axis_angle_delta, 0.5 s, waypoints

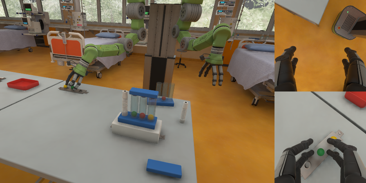R 573 -458 34, 43 -38 -82, -66 -75 0, 36, tips 18 -26 146, 18 26 146, -18 26 146, -18 -26 147. L 382 361 137, 1 -1 -100, -91 -40 -1, 126, tips 18 74 147, 18 -74 147, -18 -74 147, -18 74 147. Base. Camera 1302 171 415, -88 -23 -41, -28 96 5

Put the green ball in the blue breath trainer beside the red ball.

right position: -0.1 -0.1 0.1; rotation: -0.44 -0.81 0.39 0.1; gripper: 2.6; thumb: 0.0 0.5 0.0; index: 0.0 -0.5 0.0; middle: 0.0 -0.5 0.0; ring: 0.0 0.5 0.0
left position: 0.0 0.0 0.0
base: 0.0 0.0 0.0
